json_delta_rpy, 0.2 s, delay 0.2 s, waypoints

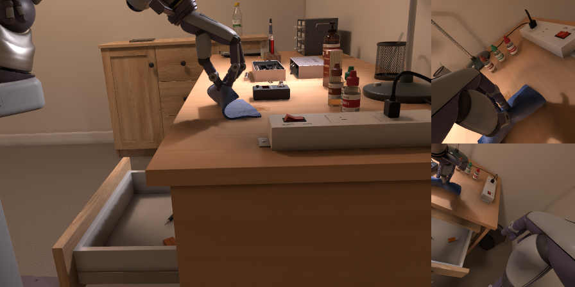R 477 137 960, 0 0 -100, 80 60 0, 106, tips 16 -12 136, 28 115 137, 6 116 138, -18 116 134. L 489 533 808, 3 3 -100, -56 -83 -4, 0, tips 18 -48 134, 24 -64 139, 5 -61 138, -12 -57 134. Camera 1140 126 942, -81 48 -32, 52 85 -5

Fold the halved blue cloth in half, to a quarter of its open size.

{"right": {"position": {"x": 0.0, "y": -0.1, "z": 0.1}}, "left": {"position": {"x": -19.9, "y": -40.4, "z": -6.3}, "rotation": {"roll": 2.9, "pitch": -2.0, "yaw": 7.9}, "thumb": {"thumb_x": 2.2, "thumb_y": -25.0, "thumb_z": -12.3}, "index": {"index_x": -2.0, "index_y": 21.8, "index_z": -9.2}, "middle": {"middle_x": 0.0, "middle_y": 11.0, "middle_z": -5.0}, "ring": {"ring_x": 0.0, "ring_y": 1.0, "ring_z": 0.0}}}
